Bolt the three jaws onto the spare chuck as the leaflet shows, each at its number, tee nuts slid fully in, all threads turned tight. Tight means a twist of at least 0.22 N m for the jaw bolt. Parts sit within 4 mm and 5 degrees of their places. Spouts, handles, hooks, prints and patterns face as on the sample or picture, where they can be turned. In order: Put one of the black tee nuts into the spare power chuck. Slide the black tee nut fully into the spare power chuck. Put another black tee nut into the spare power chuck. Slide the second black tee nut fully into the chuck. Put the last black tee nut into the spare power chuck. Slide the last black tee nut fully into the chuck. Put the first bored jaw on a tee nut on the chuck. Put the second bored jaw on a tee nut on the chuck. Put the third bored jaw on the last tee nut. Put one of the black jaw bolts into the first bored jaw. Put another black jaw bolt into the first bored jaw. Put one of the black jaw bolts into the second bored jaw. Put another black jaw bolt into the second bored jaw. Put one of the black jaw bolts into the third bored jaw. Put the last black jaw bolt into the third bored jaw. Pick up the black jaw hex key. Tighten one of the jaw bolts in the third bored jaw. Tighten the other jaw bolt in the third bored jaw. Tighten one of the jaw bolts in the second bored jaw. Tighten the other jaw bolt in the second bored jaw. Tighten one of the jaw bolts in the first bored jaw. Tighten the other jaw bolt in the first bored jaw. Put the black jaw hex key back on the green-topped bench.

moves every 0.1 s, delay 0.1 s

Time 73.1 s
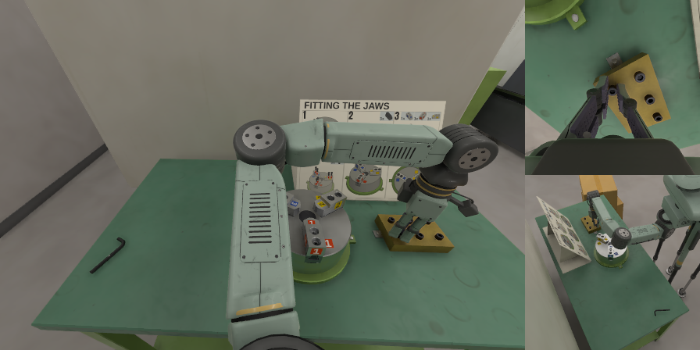C539 R590609322500600500553500585013e500553325

R499462500
R494456499500502500500
R487454497500504500500
R475456495500507500500
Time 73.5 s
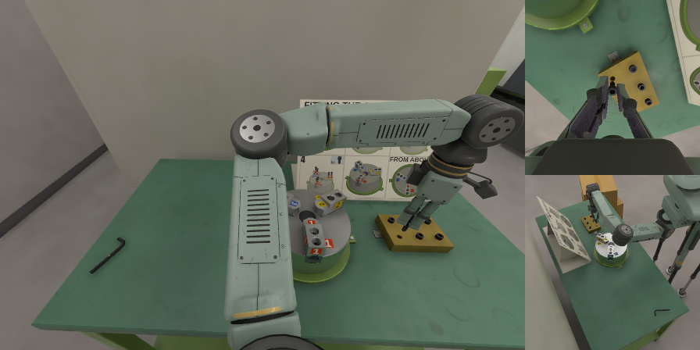C539 R588592322501600500554499584013e498545322

R462460492500510501500
R450468490500513501500
R442476489499516501500
R438485488499517501500
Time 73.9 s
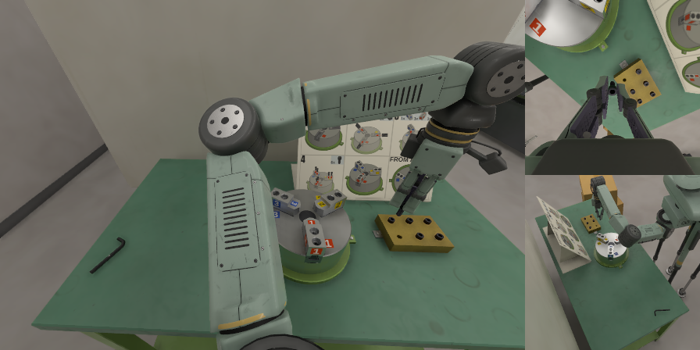C539 R574578319501600501565499576013e487542318

R437492488499517501500
R437499488500517501500e444511478
R440504488499516501500e443505469
R448507489499514501500e451504468
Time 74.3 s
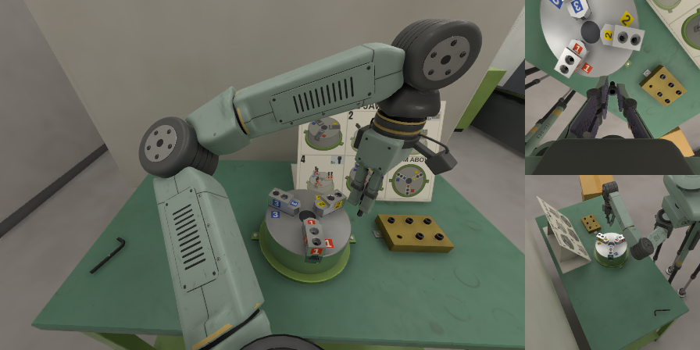C539 R548573314501600501582498558013e464547312

R460509492499511501500e462506473
R472508495500508501500e474503478
R483505496500505501500e483500484
R493503498e493498492
